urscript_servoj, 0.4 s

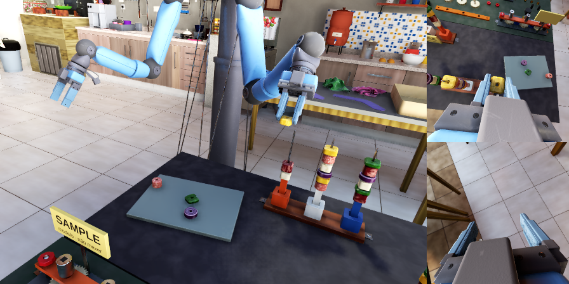R joints 0 17 99 0 -81 0, 651 -215 188, 58 0 -82, 0 -100 0, 94. L joints 65 15 121 31 -106 -34, 379 593 293, 63 15 -77, 24 -97 0, 32. Torso joints 698. Base. Camera 1034 890 536, -69 -58 -43, -66 75 6
servoj([0.0006, 0.2939, 1.7281, 0.0035, -1.4071, 0.0017]) # right
rq_move(0) # right
servoj([1.1350, 0.2664, 2.1076, 0.5498, -1.8461, -0.5923]) # left
rq_move(169) # left
set_torso([0.698])
set_base([0.000, 0.000, 0.0000])

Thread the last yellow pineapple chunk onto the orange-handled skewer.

servoj([1.1827, 0.3033, 2.0600, 0.5645, -1.8485, -0.6170]) # left
rq_move(175) # left
